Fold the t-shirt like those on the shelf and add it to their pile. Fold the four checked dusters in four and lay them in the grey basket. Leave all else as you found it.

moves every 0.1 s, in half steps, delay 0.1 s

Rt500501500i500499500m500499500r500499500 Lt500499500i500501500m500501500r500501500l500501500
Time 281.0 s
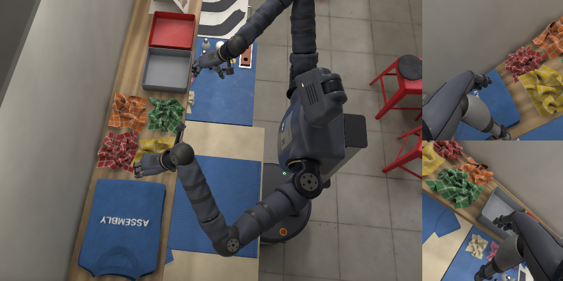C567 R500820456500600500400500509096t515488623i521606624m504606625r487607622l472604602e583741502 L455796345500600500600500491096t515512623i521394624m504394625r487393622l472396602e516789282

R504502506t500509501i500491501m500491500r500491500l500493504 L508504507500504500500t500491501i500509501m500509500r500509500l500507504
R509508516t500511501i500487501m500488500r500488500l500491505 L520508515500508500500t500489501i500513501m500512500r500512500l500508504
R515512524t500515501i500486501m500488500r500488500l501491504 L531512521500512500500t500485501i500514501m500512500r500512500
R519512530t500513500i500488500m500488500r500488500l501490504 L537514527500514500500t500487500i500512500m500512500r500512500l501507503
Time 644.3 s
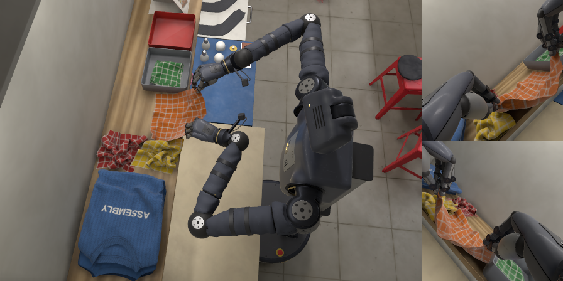C567 R490815437450585482421447471000t513545624i525546624m503552627r487547622l472549609e601786495 L485815391452585522577553465000t511457624i519449626m504448627r487453622l472451609e495802298

R507452504503496491500 L505452491496498492500
R507450504503496492500 L505450491498496493500
R507448504502498494500 L505448491498496495500
R507448504502498494500 L505448491498498495500e494462511
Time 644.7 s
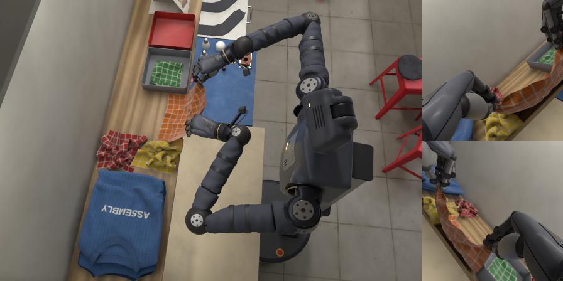C567 R491804439457588483418453466000t513545624i525546624m503552627r487547622l472549609e600784495 L486804389457588519581547466000t511457624i519449626m504448627r487453622l472451609e494796301

R507450504502498494500 L504448493498498495500e495460513
R507450504501498496500 L504450493498498495500e496454507
R504454506501498496500 L504454495498498495500e496444501
R505458504501498496500e485496501 L504458495e500440494
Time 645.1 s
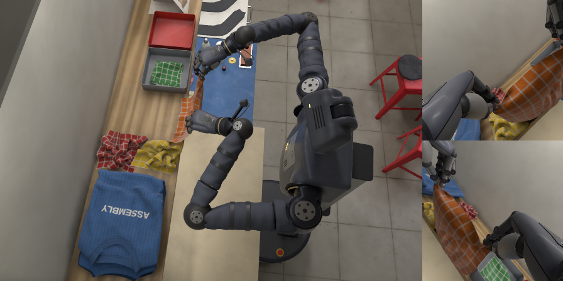C567 R493793440460590483417457465000t513545624i525546624m503552627r487547622l472549609e598784495 L487793387460590516584543466000t511457624i519449626m504448627r487453622l472451609e493788303

R506466502 L504466495499498497500e500448494
R504474501501500498500 L504474495e501462496
R502486501 L501486496e501480496
L500494500
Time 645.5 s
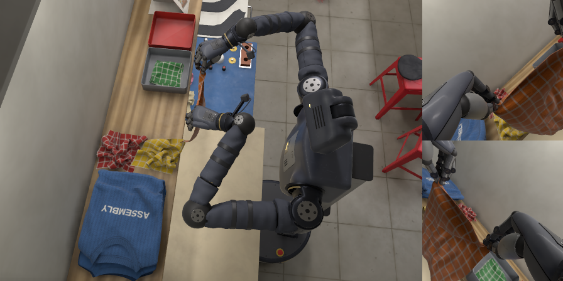C567 R494786440462591483416459463000t513545624i525547625m503552627r487547622l472549609e595784495 L488786386462591515585541467000t511457624i519449626m504448627r487453622l472451609e493777302

hold
hold
hold
L501500498
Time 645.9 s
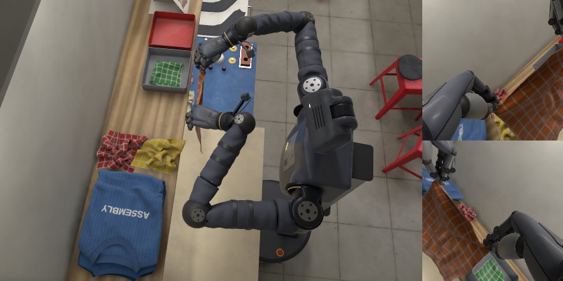C567 R494785441463591483416459464000t513545624i525547625m503552627r487547622l472549609e594784495 L488785386462591515585541467000t511457624i519449626m504448627r487453622l472451609e493776302

hold
hold
hold
hold
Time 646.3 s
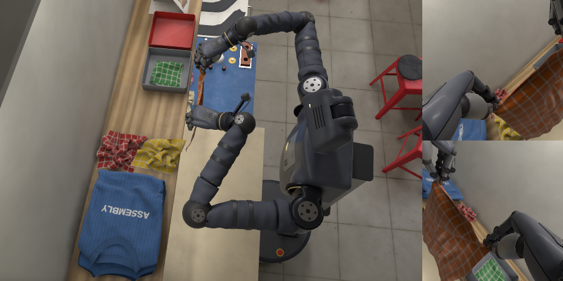C567 R494785440463591483416459464000t513545624i525547625m503552627r487547622l472549609e594784495 L488785386462591515585541467000t511457624i519449626m504448627r487453622l472451609e493776302

hold
hold
hold
hold
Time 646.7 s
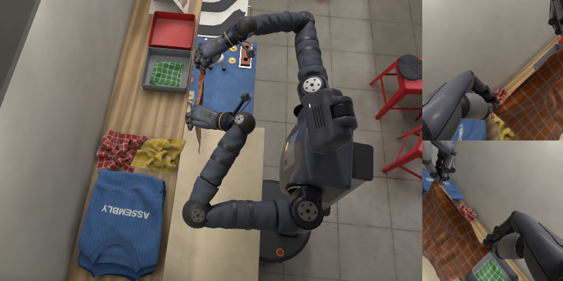C567 R494785441463591483416459464000t513545624i525547625m503552627r487547622l472549609e594784495 L488785386462591515585541467000t511457624i519449626m504448627r487453622l472451609e493776302

hold
hold
hold
hold
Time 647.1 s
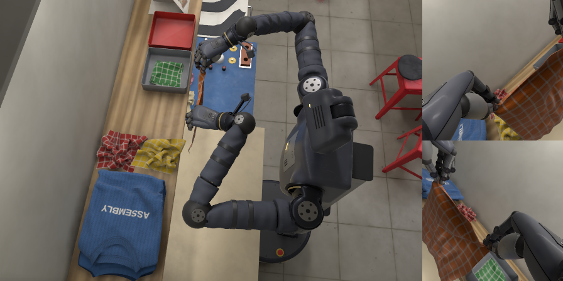C567 R494785440463591483416459464000t513545624i525547625m503552627r487547622l472549609e594784495 L488785386462591515585541467000t511457624i519449626m504448627r487453622l472451609e493776302

hold
hold
hold
hold
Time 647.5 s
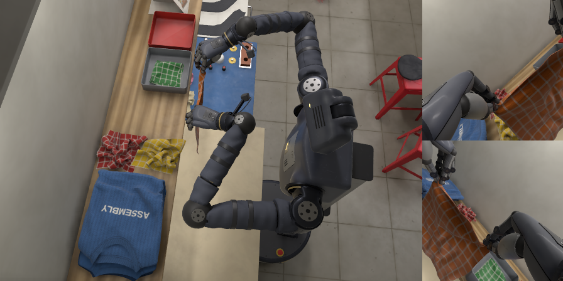C567 R494785441463591483416459464000t513545624i525547625m503552627r487547622l472549609e594784495 L488785386462591515585541467000t511457624i519449626m504448627r487453622l472451609e493776302

R504510501500498500500 L504512499e500494494
R510524501 L510524497e502482488
R512534502500498500500 L510532495e503482486
R510538501 L510538495e502488488
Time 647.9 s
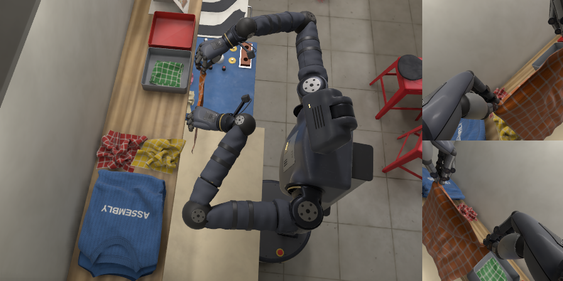C567 R495788441463591483417459463000t513545624i525547625m503552627r487547622l472549609e597783495 L489788386462591515585541467000t511457624i519449626m504448627r487453622l472451609e493774301

R506544500500498500500 L508546496e499502489
R502552501 L501552498
R500562500 L498562499
R500570500 L498570499
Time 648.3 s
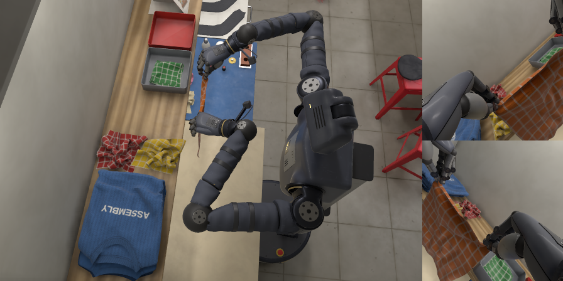C567 R497797441463591483417459462000t513545624i525547625m503552627r487547622l472549609e602782495 L491798385462591515585541467000t511457624i519449626m504448627r487453622l472451609e493775298

R500576500500502500500 L500578500
R502582501e506500500 L503582499e501542496
R502588501 L501586498e502544494
R502590501499502502500 L501590498e504548499
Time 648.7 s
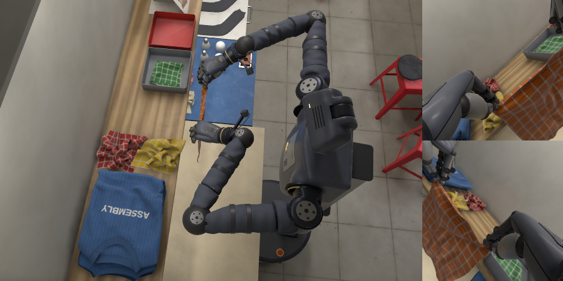C567 R496814441463591483417459462000t513545624i525547625m503552627r487547622l472549609e605782495 L491815385462591515585541467000t511457624i519449626m504448627r487453622l472451609e493784298

R500594500 L500596500502500501500e506554496
R500596500500502500500 L500596500e508552496
R500596500 L499596497e513562494
R500596500 L499596497
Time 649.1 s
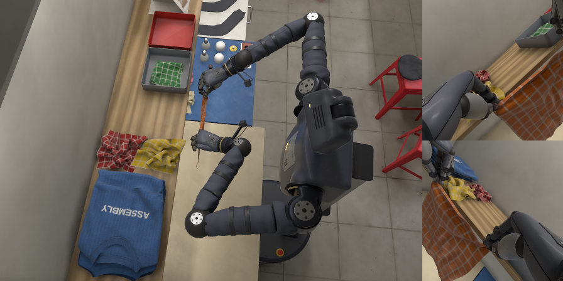C567 R497835441462591483417458464000t513545624i525547625m503552627r487547622l472549609e604785495 L491835385461591516585542467000t511457624i519449626m504448627r487453622l472451609e494796297

R500592500502502501500 L501592498
R502588501 L500588500499500502500e514546503
R502584501 L502586501e513540506
R499580502499502502500 L503580499e515540505
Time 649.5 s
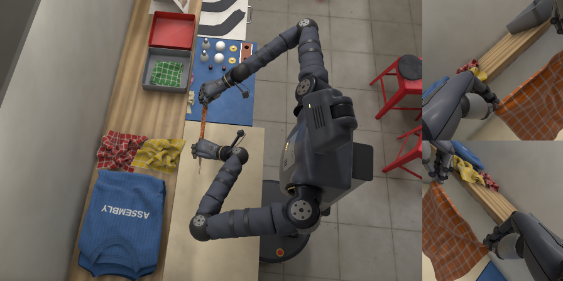C567 R497856441462591483416458464000t513545624i525547625m503552627r487547622l472549609e600794494 L490856385461591515584542467000t511457624i519449626m504448627r487453622l472451609e497809297

R499574502 L501572498e516536503
R502566501 L501566498e515532505
R502558501 L503558499e513528505
R501552503 L503552497e511524504
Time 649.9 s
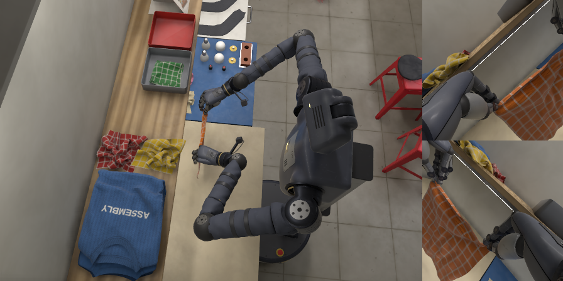C567 R497873441461591483416458465000t513545624i525547625m503552627r487547622l472549609e600807491 L491873385461591515584542467000t511457624i519449626m504448627r487453622l472451609e500817298

R503546503 L503548497e511522504
R506544502 L504544495e511522504
R511540504 L510540495e511522504
R516538501 L516538495502498501500e513524505
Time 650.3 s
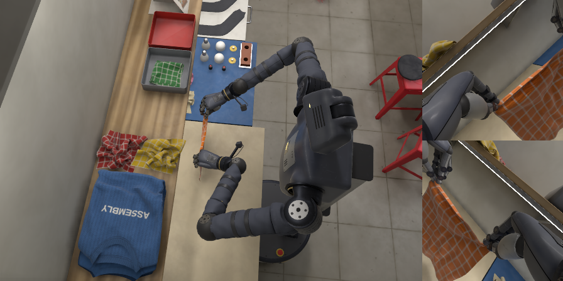C567 R498884441461591483416458465000t513545624i525547625m503552627r487547622l472549609e601815488 L491884385461591515584542467000t511457624i519449626m504448627r487453622l472451609e503822299

R523534500501500503500 L525534494501498503500
R532534498499502504500 L532534494501500504500
R539534498499502504500 L536534493501500504500
R540536499501502504500 L539536492
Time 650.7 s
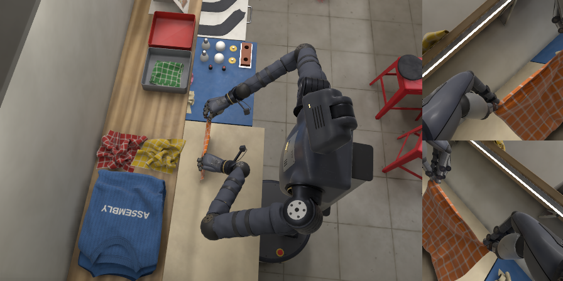C567 R503892441460590483417456466000t513545624i525547625m503552627r487547622l472549609e606822484 L496892384459590516584544467000t511457624i519449626m504448627r487453622l472451609e507828300

R540540499501502504500 L541540493501500503500e534544499
R543546498499502504500 L541544493501500504500e544552496
R546548497499502504500 L545548492501498504500e554556491
R548550495499502504500 L549552491502498505500e563558490
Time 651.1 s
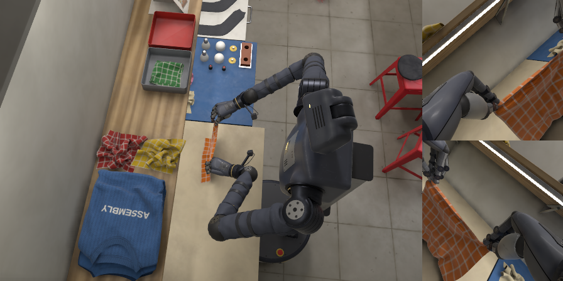C567 R512901440457588483418453468000t513545624i525547625m503552627r487547622l472549609e616829478 L505901383457589517582546467000t511457624i519449626m504448627r487453622l472451609e514837300

R550552496499502504500 L551554492502500505500e564554492
R552552497498502506500 L551552492501500504500e564550492
R550550496498504506500 L549550491501498504500
R549548493501504504500 L549548491501498504500
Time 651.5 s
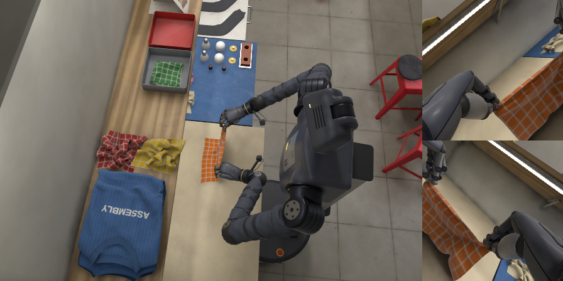C567 R523912439454587482419450470000t513545624i525547625m503552627r487547622l472549609e625835468 L516912382454587519581550468000t511457624i519449626m504448627r487453622l472451609e528849298

R548546495501502504500 L547546493501500504500e556532502
R550546496499502504500 L549546493501500504500e561532502
R550546496499502504500 L549548491501500504500
R550546496499502504500e519518458 L549546491501500504500
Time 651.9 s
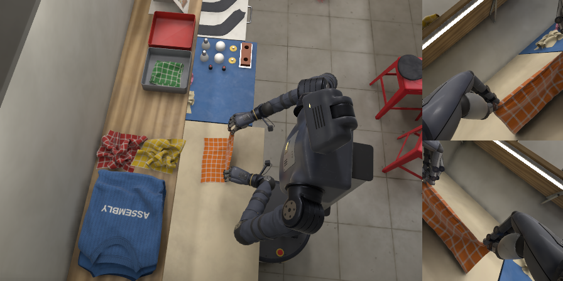C567 R533922438450585482420447472000t513545624i525547625m503552627r487547622l472549609e632840459 L527923381451585519579552469000t511457624i519449626m504448627r487453622l472451609e540856300

R546542497499502504500e515518461 L547542493501498503500
R544538496499502502500e510514470 L542538493501498503500
R535530497499502502500e505510479 L535530495e545514509
R524522498 L527522496501500503500e544512502
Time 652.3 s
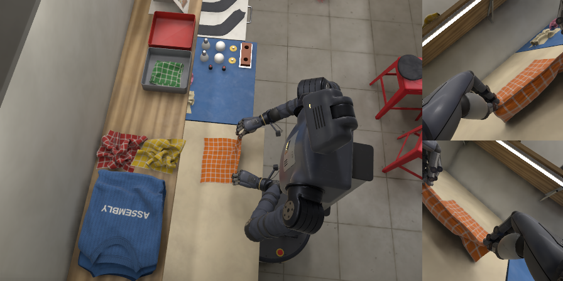C567 R544932437448583482421445474000t513545624i525547625m503552627r487547622l472549609e635843451 L538932379449584520578555470000t511457624i519449626m504448627r487453622l472451609e550860303

R513512500 L514514496e526506498
hold
L497500497
R498500499
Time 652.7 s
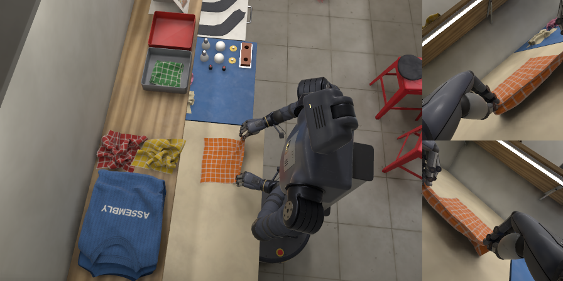C567 R548935436447583482421444475000t513545624i525547625m503552627r487547622l472549609e635844449 L542935379448583521577556470000t511457624i519449626m504448627r487453622l472451609e556862304

hold
hold
hold
hold
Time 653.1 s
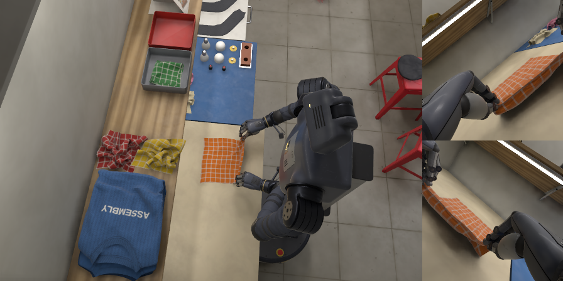C567 R547935436447583482421444475000t513545624i525547625m503552627r487547622l472549609e635844449 L541935379448583521577556470000t511457624i519449626m504448627r487453622l472451609e556862303

R493492502503502497500 L494494500498498495500
R487484502503502491500 L487486500495500490500
R483478501505502487500 L482478498496500488500
R481476500505504487500 L479474499494500487500
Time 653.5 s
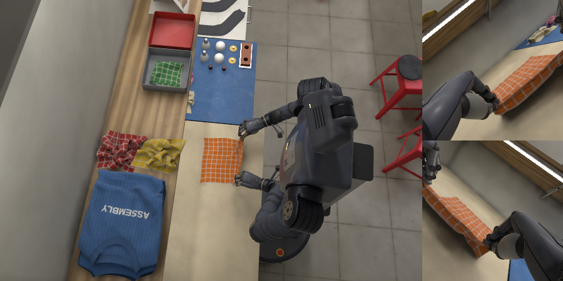C567 R546933436451586484418448475000t513545624i525547625m503552627r487547622l472549609e636843450 L540933379452586519580552469000t511457624i519449626m504448627r487453622l472451609e554861302

R479474499505504485500 L477474499493500485500
R477474500506502483500 L475476500493500483500
R474478502506502481500 L475480500493500483500
R472482501506502481500 L473482499493500483500
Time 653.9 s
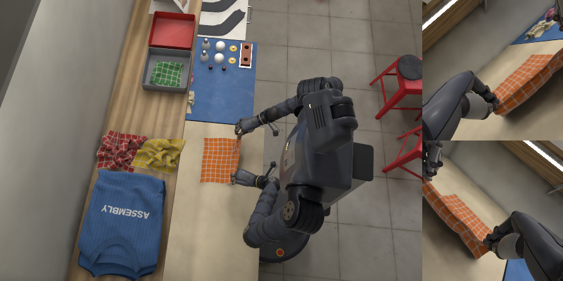C567 R541928436461591489412460475000t513545624i525547625m503552627r487547622l472549609e637839455 L535928379462592515585540467000t511457624i519449626m504448627r487453622l472451609e547859297

R470486500504500482500 L470486500493500483500e466484488
R468490500504500482500 L469490498494500481500e465484490
R464492500505500480500 L466492499494500481500e467484491
R461492502505498479500 L464494500494500479500
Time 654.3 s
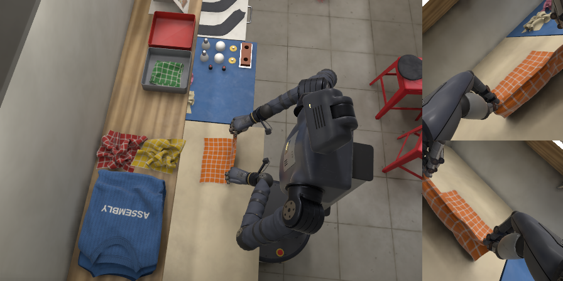C567 R535925436474596492407473474000t513545624i525547625m503552627r487547622l472549609e630837464 L529925379475596510590527465000t511457624i519449626m504448627r487453622l472451609e540856294

R460494501505498479500 L460494499494500479500
R460496501503500478500 L460494499494502479500
R461496502503500478500 L460496499494502479500
R461498504503498478500 L460498499494500479500
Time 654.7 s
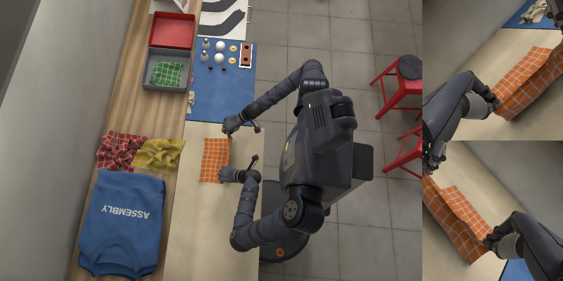C567 R527924436490599494404489474000t513545624i525548625m503552627r487547622l472549609e615834474 L522924379490599507593511464000t511457624i519449626m504448627r487453622l472451609e534852292

R461502504503498478500 L460502499494500479500e467478504
R461508504505500479500 L462508500494500479500e466478505
R461516504505500479500 L460516499494500479500
R461522504503500478500 L460522499496500480500
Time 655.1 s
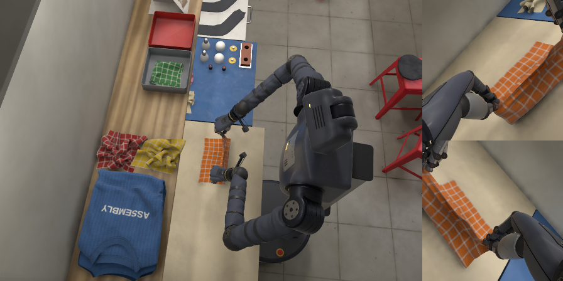C567 R519926436506600497404505473000t513545624i525548625m503552627r487547622l472549609e598832479 L514926379506600503593495464000t511457624i519449626m504448627r487453622l472451609e527848293

R461524502503500480500 L462524500496500480500
R463526502504500482500 L465526498496500482500
R468526502504500482500 L465526498495500484500t506479491
R468526502504500482500 L469526498495498484500
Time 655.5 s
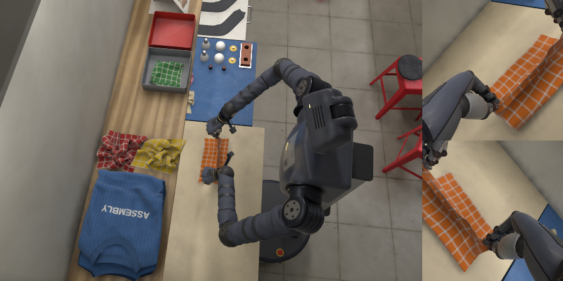C567 R511931436520598498405519474000t513546624i525548625m503552627r487547622l472549609e584834476 L506931379520598500591481464000t511457624i519449626m504447627r487453622l472451609e523845296

R470528502504500482500 L469528498495498484500
R472528503503500484500 L473528499495500484500
R476524502504500489500 L477524499496500488500
R482518502503500491500 L482518498496500492500e492492523
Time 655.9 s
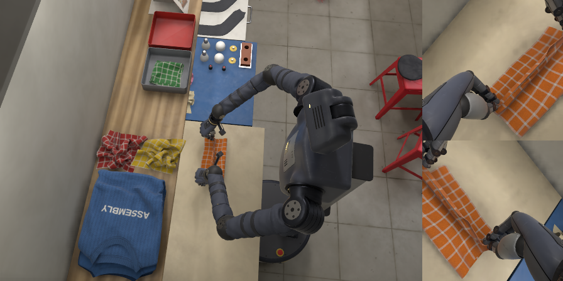C567 R505937436532595499408531474000t513546623i525548625m503552627r487547622l472549609e573837469 L501937379532595497588468466000t511456624i519449626m504447627r487453622l472451609e521844302

R492510504 L488510498499500496500
R499504504
hold
hold
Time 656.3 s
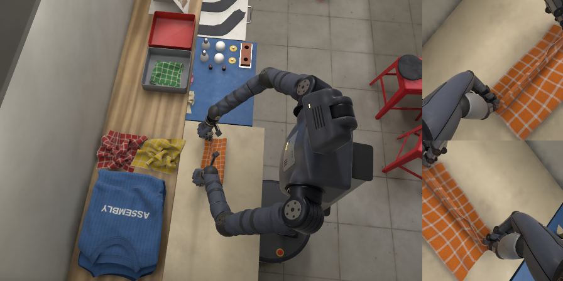C567 R503938436535594500409534475000t513546623i525548625m503552627r487547622l472549609e568838466 L499939380535594496587466466000t511456624i519449626m504447627r487453622l472451609e520843305

hold
R497508501 L494508498498500499500
R495514502501498496500 L490514499497500497500
R493518502 L487518500
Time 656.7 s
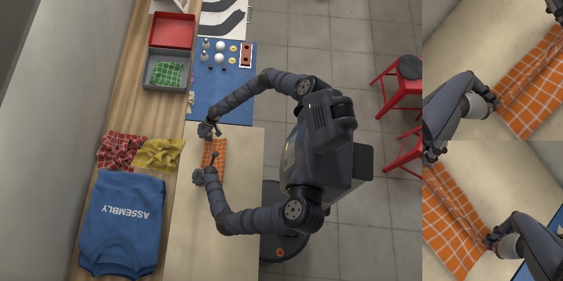C567 R503940436535593500410534475000t513546623i525548625m503552627r487547622l472549609e568839466 L498940380536593496587465466000t511456624i519449626m504447627r487453622l472451609e520843306

R491520501503500497500 L485520501499500497500
R493516502503500497500 L487518500499500497500
R495512502m502490495 L491512501499500497500
Rt503510495i495494497m502496496r500505500l499504501 Lt505488495i501507497m500504496r500495500l499496500
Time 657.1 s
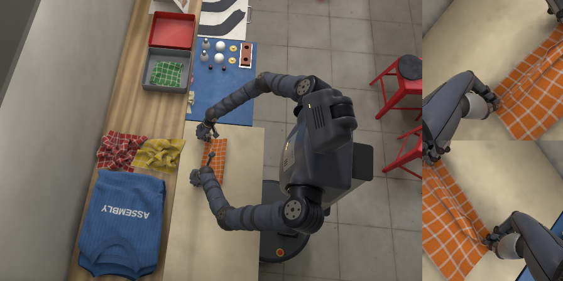C567 R501943436538592501411537475000t513546623i525548625m503552627r487547622l472549609e565841462 L495943380538592495586463466000t511456624i519449626m504447627r487453622l472451609e521843311

Rt502493500i496507501m501508499r500511500l499510501 Lt504504499i502494500m500493498r499485501l498486501
Rt502482501i497517501m501513500r499519500l500516500 L501502498t504516501i502485500m500484500r500483501l499482501
Rt502479502i499518501m500512499r500513500l501515500 Lt503519501i500485499m500486499r501489499l500487500
Rt502481501i498516499m500510498r501509499l501510499 Lt501516501i500486499r501491499
